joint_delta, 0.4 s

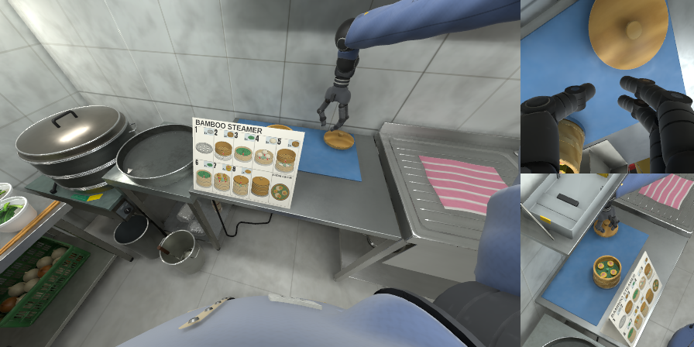R joints 120 35 -136 84 -70 30 -89, 858 -388 136, -9 0 -100, -75 -66 7, 33, tips 0 -29 177, 15 27 178, -15 27 178. Torso joints 666. Base. Camera 136 -11 618, 66 -3 -75, -5 -100 0

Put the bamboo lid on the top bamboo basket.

R465563531466504434497501t500500500i500500500m500500500 B500500500
